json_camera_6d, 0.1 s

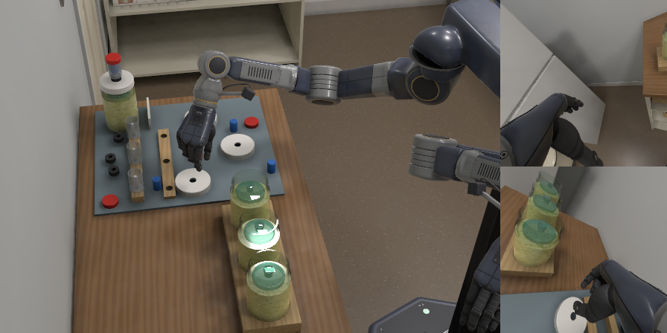R -115 -13 1761, 1 74 67, -39 62 -68, 15, tips 15 26 125, 15 69 126, 6 43 74, -10 40 66, -21 39 59. L 423 245 1324, 1 74 68, 61 -54 58, 96, tips 15 12 123, 21 -106 124, 4 -106 125, -13 -107 122, -28 -104 102. Base. Camera 2158, 0 -74 -67
{"right": {"position": [-0.115, -0.013, 1.761], "rotation": [0.920, 0.256, -0.297, -0.392, 0.620, -0.680], "gripper": 0.015, "thumb": [0.015, 0.026, 0.125], "index": [0.015, 0.069, 0.126], "middle": [0.006, 0.043, 0.074], "ring": [-0.010, 0.040, 0.066], "little": [-0.021, 0.039, 0.059]}, "left": {"position": [0.423, 0.245, 1.324], "rotation": [-0.791, -0.409, 0.455, 0.611, -0.538, 0.581], "gripper": 0.096, "thumb": [0.015, 0.012, 0.123], "index": [0.021, -0.106, 0.124], "middle": [0.004, -0.106, 0.125], "ring": [-0.013, -0.107, 0.122], "little": [-0.028, -0.104, 0.102]}, "base": [0.000, 0.000, 0.000]}

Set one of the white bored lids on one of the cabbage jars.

{"right": {"position": [-0.137, -0.003, 1.802], "rotation": [0.953, 0.203, -0.224, -0.302, 0.646, -0.701], "gripper": 0.015, "thumb": [0.014, 0.026, 0.125], "index": [0.015, 0.068, 0.126], "middle": [0.006, 0.043, 0.074], "ring": [-0.010, 0.040, 0.066], "little": [-0.021, 0.039, 0.059]}, "left": {"position": [0.423, 0.245, 1.324], "rotation": [-0.791, -0.408, 0.455, 0.611, -0.538, 0.580], "gripper": 0.096, "thumb": [0.015, 0.012, 0.123], "index": [0.021, -0.106, 0.124], "middle": [0.004, -0.106, 0.125], "ring": [-0.013, -0.107, 0.122], "little": [-0.028, -0.104, 0.102]}, "base": [0.000, 0.000, 0.000]}
